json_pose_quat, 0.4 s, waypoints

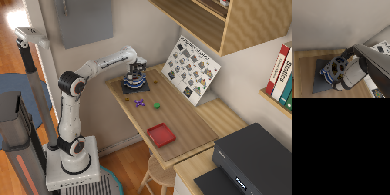R 493 441 94, 2 0 -100, 52 85 1, 103, tips 21 4 177, 35 129 178, 9 129 178, -15 61 80, -31 59 72. Base. Camera 215 -1037 1245, 18 73 -67, 97 -23 1
{"arm": {"position": [0.493, 0.441, 0.094], "rotation": [0.011, 0.271, 0.963, 0.003], "gripper": 0.103, "thumb": [0.021, 0.004, 0.177], "index": [0.035, 0.129, 0.178], "middle": [0.009, 0.129, 0.178], "ring": [-0.015, 0.061, 0.080], "little": [-0.031, 0.059, 0.072]}, "base": [0.000, 0.000, 0.000]}

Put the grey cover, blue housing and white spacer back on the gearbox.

{"arm": {"position": [0.493, 0.441, 0.084], "gripper": 0.089, "thumb": [0.021, 0.026, 0.177], "index": [0.034, 0.117, 0.179], "middle": [0.009, 0.119, 0.178], "ring": [-0.014, 0.061, 0.079], "little": [-0.030, 0.059, 0.072]}}
